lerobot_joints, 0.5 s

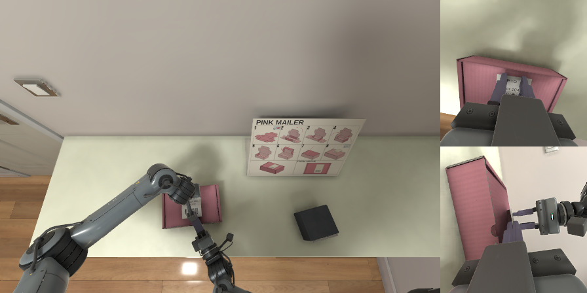R joints -18 -3 -57 62 47 33 -77, 287 78 94, 95 30 -7, 7 1 100, 0. L joints 37 24 -74 89 -68 -52 130, 383 78 85, 14 -1 -99, -10 -100 0, 30. Torso joints 719. Base. Head -12 68. Camera 216 -12 927, 37 -8 -92, -21 -98 0
{"right_j1.pos": -18.0, "right_j2.pos": -3.1, "right_j3.pos": -57.3, "right_j4.pos": 62.0, "right_j5.pos": 46.6, "right_j6.pos": 33.1, "right_j7.pos": -77.3, "right_grip.pos": 0, "left_j1.pos": 37.1, "left_j2.pos": 24.3, "left_j3.pos": -73.6, "left_j4.pos": 89.3, "left_j5.pos": -68.2, "left_j6.pos": -51.9, "left_j7.pos": 130.0, "left_grip.pos": 32, "t1.pos": 719.0, "forward.pos": 0.0, "left.pos": 0.0, "turn_left.pos": 0.0, "pan.pos": -11.9, "tilt.pos": 67.5}

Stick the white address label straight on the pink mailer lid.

{"right_j1.pos": -19.6, "right_j2.pos": -2.0, "right_j3.pos": -58.0, "right_j4.pos": 63.6, "right_j5.pos": 47.4, "right_j6.pos": 33.3, "right_j7.pos": -77.9, "right_grip.pos": 16, "left_j1.pos": 36.8, "left_j2.pos": 24.3, "left_j3.pos": -74.2, "left_j4.pos": 89.0, "left_j5.pos": -66.8, "left_j6.pos": -52.3, "left_j7.pos": 129.4, "left_grip.pos": 32, "t1.pos": 718.5, "forward.pos": 0.0, "left.pos": -0.2, "turn_left.pos": 0.0, "pan.pos": -11.9, "tilt.pos": 67.5}
